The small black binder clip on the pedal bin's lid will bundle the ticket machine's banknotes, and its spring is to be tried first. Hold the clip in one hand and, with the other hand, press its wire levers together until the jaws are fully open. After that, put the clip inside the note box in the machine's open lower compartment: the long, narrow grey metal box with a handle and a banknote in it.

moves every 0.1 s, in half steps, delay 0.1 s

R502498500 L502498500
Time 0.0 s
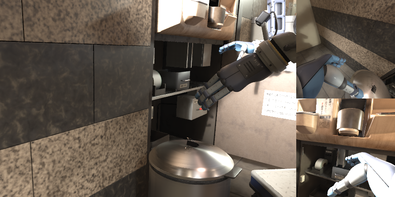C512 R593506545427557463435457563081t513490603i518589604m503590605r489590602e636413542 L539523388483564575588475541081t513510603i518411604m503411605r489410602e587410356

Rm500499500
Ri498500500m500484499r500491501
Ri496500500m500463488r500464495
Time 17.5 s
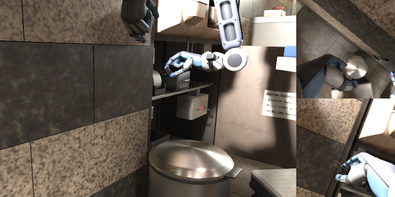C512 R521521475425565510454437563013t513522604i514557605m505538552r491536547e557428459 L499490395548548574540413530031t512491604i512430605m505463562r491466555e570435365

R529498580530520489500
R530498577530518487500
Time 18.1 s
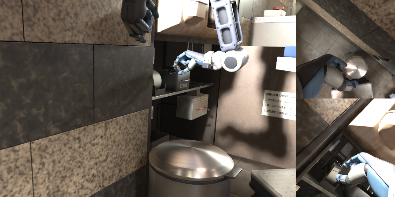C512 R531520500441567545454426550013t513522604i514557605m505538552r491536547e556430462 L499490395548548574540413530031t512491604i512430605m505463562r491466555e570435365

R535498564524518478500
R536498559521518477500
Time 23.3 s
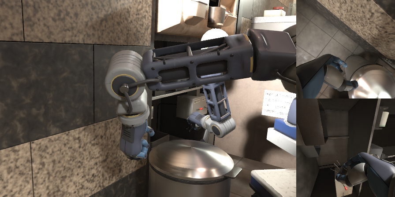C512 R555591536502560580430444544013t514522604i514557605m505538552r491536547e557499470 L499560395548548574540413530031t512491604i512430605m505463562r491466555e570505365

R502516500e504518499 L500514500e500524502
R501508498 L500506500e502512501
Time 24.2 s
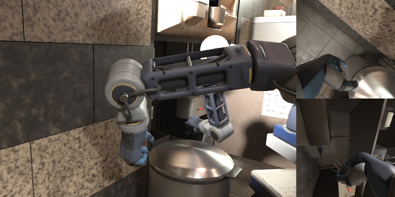C512 R551597540499558581427444539013t514522604i514557605m505538552r491536547e556506472 L499563395548548574540414530031t512491604i512430605m505463562r491466555e570508366

R442538571508474490500
R438536576508474490500
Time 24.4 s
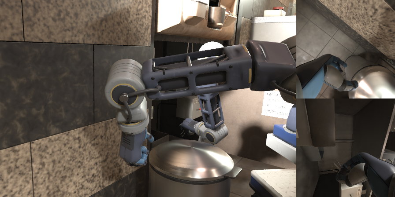C512 R544601548494556583422446531013t514522604i514557605m505538552r491536547e555512476 L499563395548548574540414530031t512491604i512430605m505463562r491466555e570508366

R436532578506474490500
R434526579502474489500
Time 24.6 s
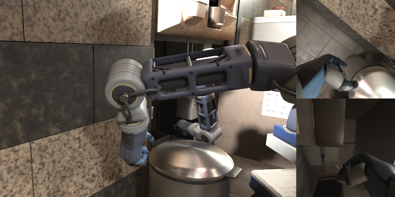C512 R537604556488554583417448522013t514522604i514557605m505538552r491536547e555518480 L499563395548548574540414530031t512491604i512430605m505463562r491466555e570508366

R434524579501476487500
R430522578501476487500
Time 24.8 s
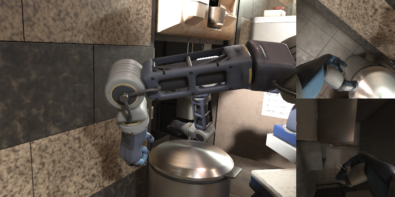C512 R530607565483555582413452514013t514522604i514557605m505538552r491536547e555521486 L499563395548548574540414530031t512491604i512430605m505463562r491466555e570508366

R429524576499476486500
R426524571496476484500
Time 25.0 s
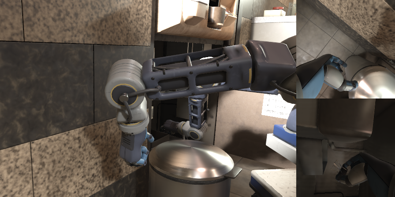C512 R522610573479556580410457506013t514522604i514557605m505538552r491536547e557525491 L499563395548548574540414530031t512491604i512430605m505463562r491466555e570508366

R420528564496476484500
R418536556496476482500
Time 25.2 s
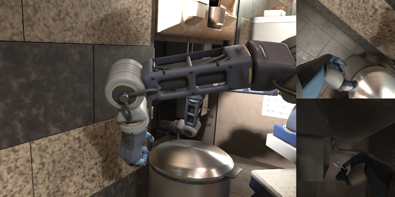C512 R514613580476558578407463499013t514522604i514557605m505538552r491536547e558530497 L499563395548548574540414530031t512491604i512430605m505463562r491466555e570508366

R416544546493478479500
R419548533492478475500
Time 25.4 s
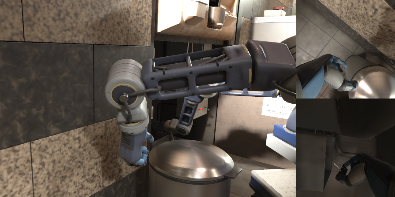C512 R505618585474562574405470492013t514522604i514557605m505538552r491536547e561536503 L499563395548548574540414530031t512491604i512430605m505463562r491466555e570508366

R426552519490480476500
R444552507491484478500
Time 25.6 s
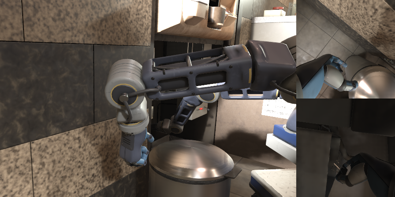C512 R497624587475567570403479485013t514522604i514557605m505538552r491536547e565543508 L499563395548548574540414530031t512491604i512430605m505463562r491466555e570508366

R463548498491486479500
R478538493494488483500
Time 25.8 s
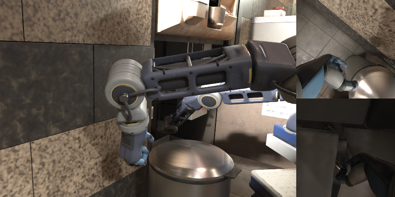C512 R492630587477571567403486481013t514522604i514557605m505538552r491536547e568550512 L499563395548548574540414530031t512491604i512430605m505463562r491466555e570508366

R488532493495490487500
R492526492496492491500
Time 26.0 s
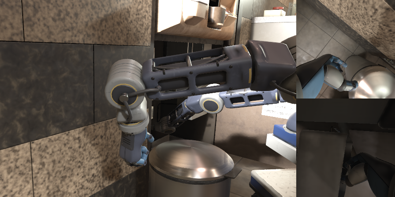C512 R491634586478573565403491478013t514522604i514557605m505538552r491536547e571555515 L499563395548548574540414530031t512491604i512430605m505463562r491466555e570508366

R495518495499496494500
R497508495500498498500
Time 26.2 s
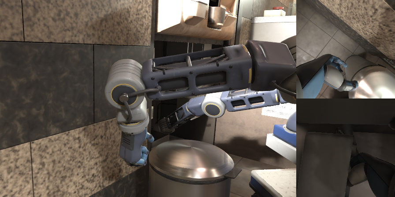C512 R491636586479574564403493477013t514522604i514557605m505538552r491536547e574559516 L499563395548548574540414530031t512491604i512430605m505463562r491466555e570508366

hold
hold
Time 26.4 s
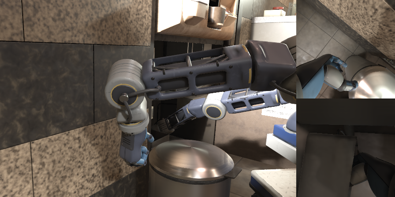C512 R490637586479574564403493476013t514522604i514557605m505538552r491536547e574559516 L499563395548548574540414530031t512491604i512430605m505463562r491466555e570508366

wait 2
Rt502514496i501488497
Rt500505499i500496499
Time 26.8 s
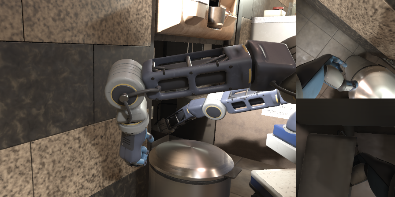C512 R490637586479574564403493476013t514522604i514557605m505538552r491536547e574559516 L499563395548548574540414530031t512491604i512430605m505463562r491466555e570508366

Rt500499500i500501500
Rt500497500i501503500
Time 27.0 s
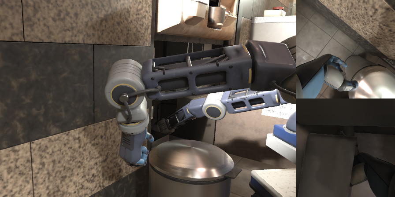C512 R490637586479574564403493476014t514521604i513558605m505538552r491536547e574559515 L499563395548548574540413530031t512491604i512430605m505463562r491466555e570508366

Rt500495500i501505500
Rt500489500i500510500m500499504r500499504
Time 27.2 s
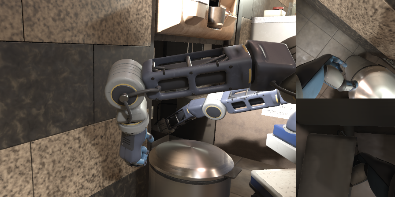C512 R490637586479574564403493476018t514519604i514560605m505538552r491536547e574559515 L499563395548548574540414530031t512491604i512430605m505463562r491466555e570508366

Rt499491500i499510500m500500505
Rt499494500i499505500m500500506r500499504
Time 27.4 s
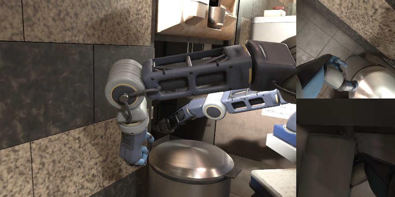C512 R490637586479574564403493476027t514512604i514567605m505537555r491535550e574559515 L499563395548548574540413530031t512491604i512430605m505463562r491466555e570508366

Rt499499500m500500505r500499504
Rm500500504r500499504
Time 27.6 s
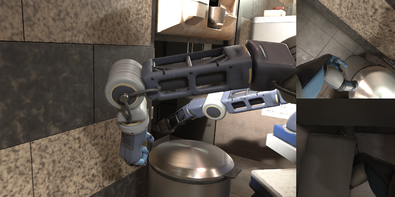C512 R490637586479574564403493476030t513510604i513568605m505537559r491535552e574559515 L499563395548548574540414530031t512491604i512430605m505463562r491466555e570508366

Rm500499504
Rr500500502
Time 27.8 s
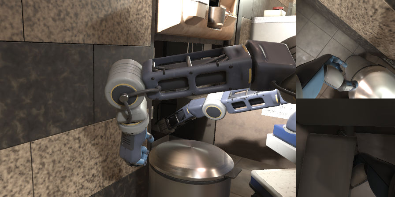C512 R490637586479574564403493476029t513511604i513568605m505537561r491534555e574559515 L499563395548548574540414530031t512491604i512430605m505463562r491466555e570508366

hold
hold
R505480505501504506500
